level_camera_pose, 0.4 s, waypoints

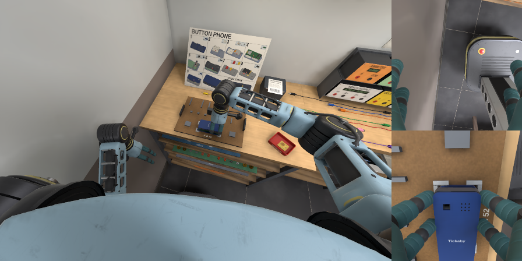R 104 543 337, 3 100 -1, -27 0 -96, 45, tips 19 -30 130, 19 31 131, -19 30 131, -19 -31 131. L -262 587 202, 0 100 0, 99 0 -12, 112, tips 19 66 131, 19 -66 131, -19 -66 131, -19 66 131. Base. Camera 1439, 0 86 50, 100 0 0
R526636334503600499473500404045t500500500i500500500m500500500r500500500 L434647300500600500599500488112t500500500i500500500m500500500r500500500 B500500500

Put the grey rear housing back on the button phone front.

R525637334503600499474500403030t500509498i500484496m500485496r500516496
